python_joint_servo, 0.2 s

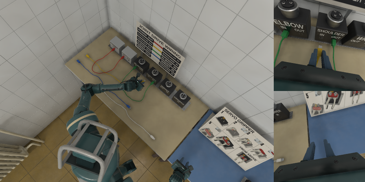R joints 11 43 1 125 45 -82 11, 483 -300 930, 68 18 -71, 25 -97 0, 30. L joints 29 49 -31 106 27 -73 45, 563 344 868, 67 15 -73, 21 -98 -1, 15. Torso joints 357. Base. Camera 171 -124 2262, 21 29 -93, 85 -53 3
right.servo_j([0.194, 0.744, 0.019, 2.187, 0.787, -1.433, 0.188])
right.gripper.move(0.030)
left.servo_j([0.515, 0.863, -0.534, 1.846, 0.472, -1.274, 0.794])
left.gripper.move(0.015)
torso.move(0.357)
base.move(0.000, 0.000, 0.000)

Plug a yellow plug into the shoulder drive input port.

right.servo_j([0.192, 0.744, 0.020, 2.188, 0.787, -1.433, 0.188])
left.servo_j([0.566, 0.789, -0.559, 1.731, 0.413, -1.267, 0.801])
left.gripper.move(0.000)
